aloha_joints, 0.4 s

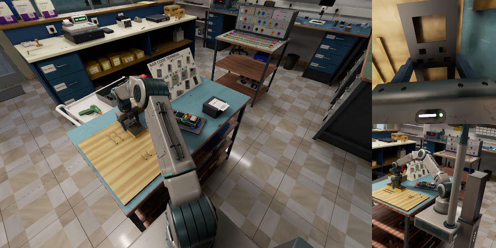R joints 25 59 24 68 -25 59 -1, 694 -137 32, 0 -1 -100, 6 -100 1, 80. Torso joints 550. Base. Camera -18 93 704, 51 -49 -70, -69 -72 0
[0.435, 1.023, 0.427, 1.183, -0.435, 1.023, -0.022, 0.72, 0.550, 0.000, 0.000, 0.000]

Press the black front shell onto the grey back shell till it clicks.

[0.435, 1.011, 0.429, 1.182, -0.430, 1.034, -0.025, 0.63, 0.550, 0.000, 0.000, 0.000]
